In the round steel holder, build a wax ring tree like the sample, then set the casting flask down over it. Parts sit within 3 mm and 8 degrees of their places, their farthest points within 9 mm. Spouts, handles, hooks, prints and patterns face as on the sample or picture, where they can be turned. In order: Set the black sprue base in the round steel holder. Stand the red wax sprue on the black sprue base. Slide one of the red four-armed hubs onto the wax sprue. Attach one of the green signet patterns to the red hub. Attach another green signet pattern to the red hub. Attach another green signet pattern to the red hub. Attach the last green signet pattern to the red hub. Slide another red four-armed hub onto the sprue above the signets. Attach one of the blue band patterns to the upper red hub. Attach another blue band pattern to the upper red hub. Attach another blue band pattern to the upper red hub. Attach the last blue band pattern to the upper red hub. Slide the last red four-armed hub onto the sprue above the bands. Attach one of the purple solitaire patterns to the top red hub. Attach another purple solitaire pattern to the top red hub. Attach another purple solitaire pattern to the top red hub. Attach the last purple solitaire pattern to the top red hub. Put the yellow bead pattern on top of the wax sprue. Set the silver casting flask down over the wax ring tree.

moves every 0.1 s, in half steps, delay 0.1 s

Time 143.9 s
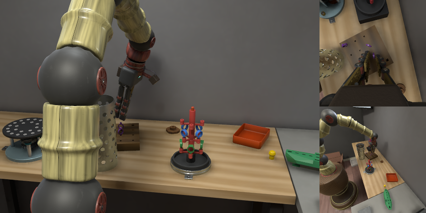C522 R467631546472595510535500594018e469516447

hold
R499496497502500501500
R499498497
hold
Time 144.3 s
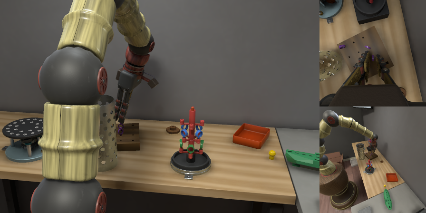C522 R466632546471595511535500594018e469516447

hold
hold
R501496498
hold
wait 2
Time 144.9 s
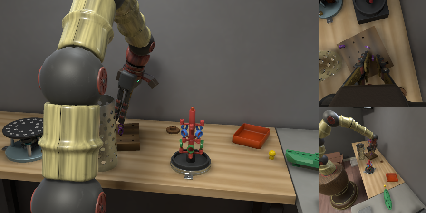C522 R466632546471595511535500594018e470516447

R499508497
R499518497
R499524497
R501522498
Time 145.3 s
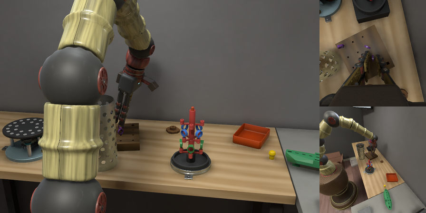C522 R466636546471595511535500594018e470518448

R499520497
R499518497
R499510497
R499502497500502500500
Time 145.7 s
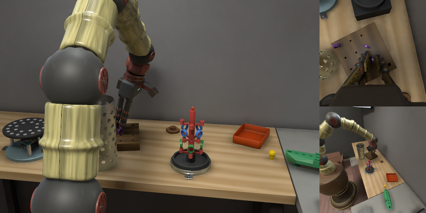C522 R466641546471595511535500594018e470519450

hold
R499496497500500500482
hold
R501496498
hold
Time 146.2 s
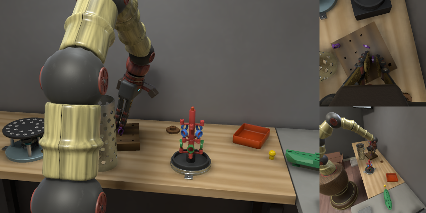C522 R466640546471595511535500594018e470519450

hold
hold
hold
hold
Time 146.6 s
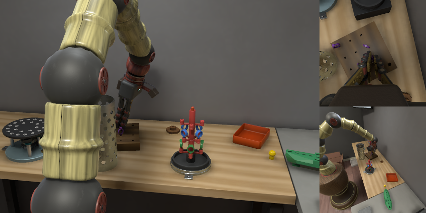C522 R466640546471595511535500594006e470519450

hold
hold
hold
hold
R499484497
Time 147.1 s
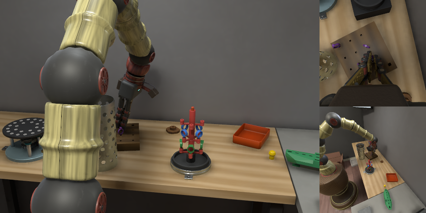C522 R466640546471595511535500594005e470519450

R499470497
R503460493
R510456487
R528456471
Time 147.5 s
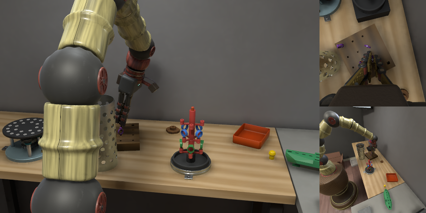C522 R467633545471595511535500594005e470516446

R544456454
R553456440499496502500
R557452431498494499500
R557452427498492499500
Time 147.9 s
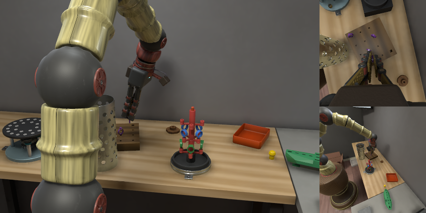C522 R478624533471595511533500594005e473510435

R553450425498492499500
R551450424498492499500
R550450422498492499500
R552452422496492500500
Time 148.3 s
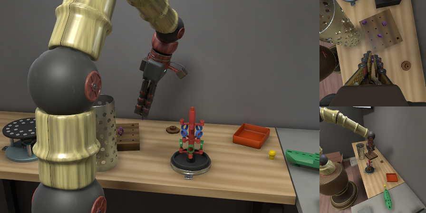C522 R490614517470595509528500596005e474504422

R556454424496492500500
R563458427496492498500
R568464430498492499500
R575470435498490499500
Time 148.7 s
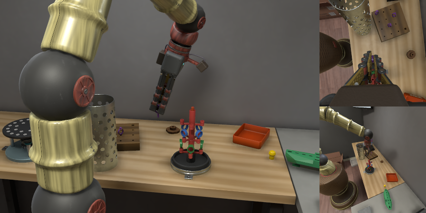C522 R503605501469595506523501597005e474501413

R581474442496490498500
R576480453496492498500
R565488461
R551496474498496499500
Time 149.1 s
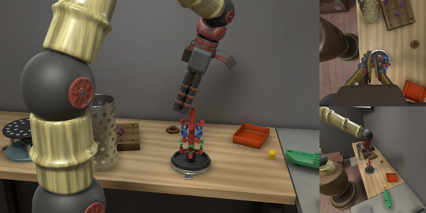C522 R519601491469595504517502598005e479501411

R532504486
R513514499
R499520508
R495514506
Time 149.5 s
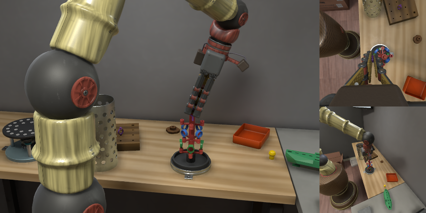C522 R524604490469595502516503599005e482502413

R497502501
hold
hold
hold
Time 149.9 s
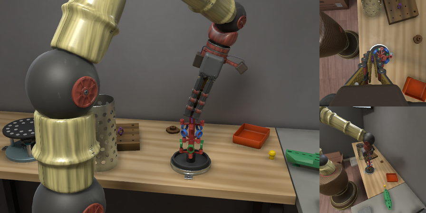C522 R524605491469595503516503599005e482502413

hold
hold
R496496498
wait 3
R498500499
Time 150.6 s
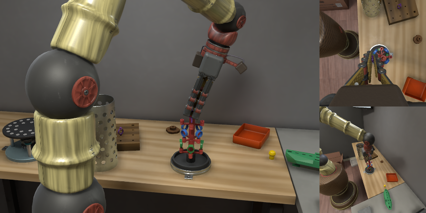C522 R523605491469595503516503599005e482502413

R497504501
R498504499
R499504497
R499504497
